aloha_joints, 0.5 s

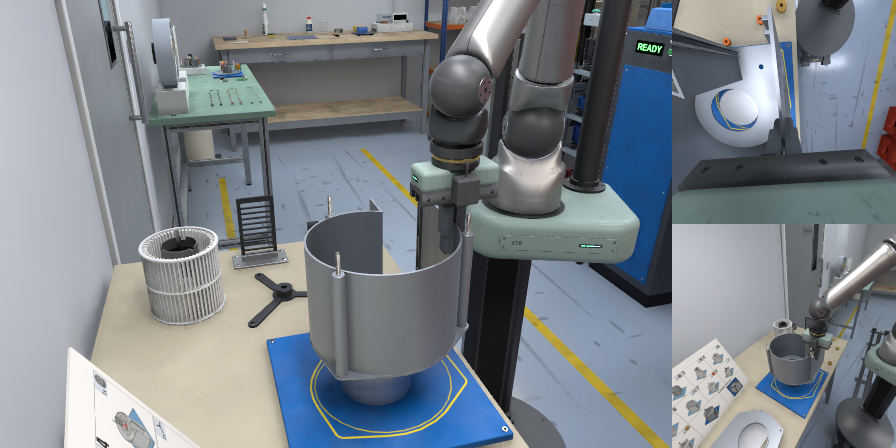R joints -3 16 -32 117 11 50 -57, 422 -176 227, 0 1 -100, -37 93 1, 3. Torso joints 568. Base. Camera 1137 -239 586, -90 -13 -42, -13 99 -2
[-0.051, 0.275, -0.557, 2.049, 0.199, 0.876, -0.993, 0.03, 0.568, 0.000, 0.000, 0.000]

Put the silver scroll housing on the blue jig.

[-0.080, 0.261, -0.561, 2.075, 0.172, 0.838, -0.956, 0.00, 0.569, 0.000, 0.000, 0.000]
